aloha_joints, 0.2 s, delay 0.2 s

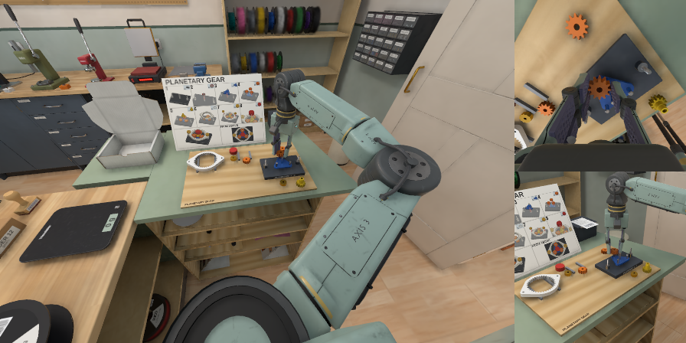R joints 70 103 -82 85 -78 98 -113, 730 -246 75, 0 0 -100, -77 -64 0, 31. Torso joints 619. Camera 235 -20 491, 69 -18 -70, -25 -97 0
[1.216, 1.792, -1.439, 1.481, -1.361, 1.719, -1.964, 0.26, 0.619]

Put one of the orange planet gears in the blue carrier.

[1.222, 1.772, -1.455, 1.501, -1.378, 1.699, -1.957, 0.21, 0.619]
